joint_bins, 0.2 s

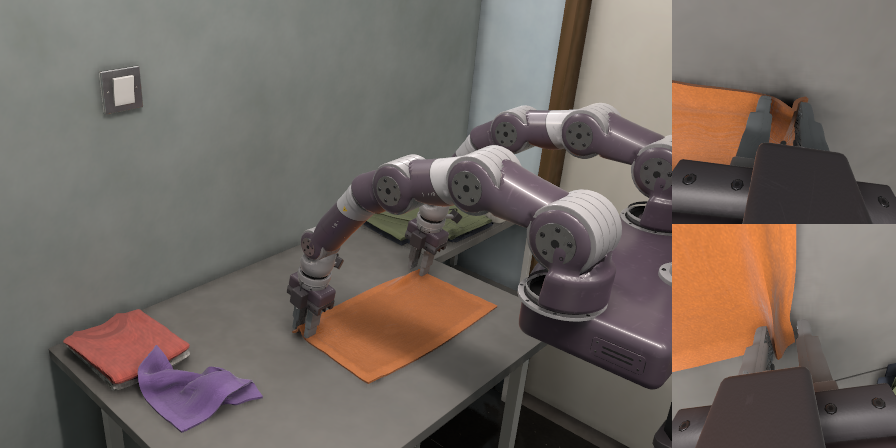R joints 3 79 12 53 0 26 -92, 602 -214 805, 17 -1 -99, 99 -2 17, 26. L joints -1 77 19 43 -2 29 92, 613 183 807, 18 1 -98, 98 -2 18, 26. Torso joints 808. Base. Camera -297 1094 1667, 61 -67 -43, -73 -68 2

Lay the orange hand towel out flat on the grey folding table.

128 130 127 125 128 129 129 90 128 133 124 123 128 133 128 88 128 128 128 128
